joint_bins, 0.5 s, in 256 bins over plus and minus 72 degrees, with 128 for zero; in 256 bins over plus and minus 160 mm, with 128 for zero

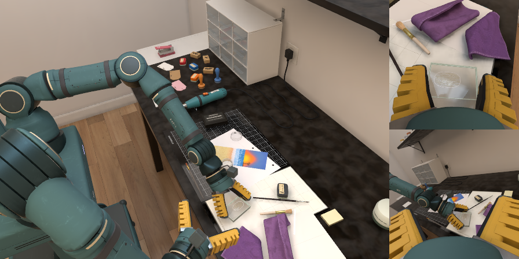R joints 59 27 -1 117 78 80 31, 435 -427 1015, 80 60 -7, 58 -79 -19, 87. L joints -10 86 28 76 120 -3 -10, 566 -295 801, 20 -73 -65, -96 -26 0, 68. Torso joints 104. Camera 296 -803 1631, 24 71 -66, 92 -39 -9

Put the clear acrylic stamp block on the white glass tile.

128 128 128 128 128 128 128 254 129 130 128 126 127 128 128 171 128
